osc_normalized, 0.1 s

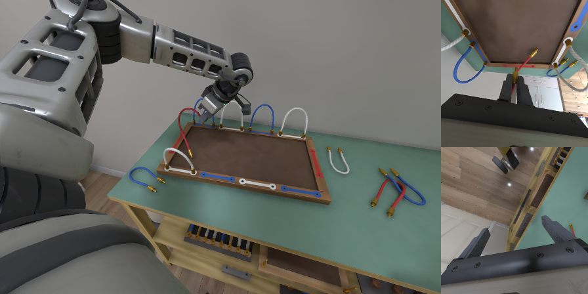R 300 -290 1054, 0 0 -100, 56 83 0, 110. L 468 376 1001, -6 56 -83, -99 -11 0, 11. Base. Head 35 41. Camera 108 49 1299, 61 44 -66, 58 -81 0

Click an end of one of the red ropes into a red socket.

[0.000, 0.000, 0.000, 0.000, 0.000, 0.000, -1.00, 0.024, 0.107, -0.063, 0.059, 0.012, -0.012, 1.00, 0.000, 0.000, 0.000, 0.000, 0.000]
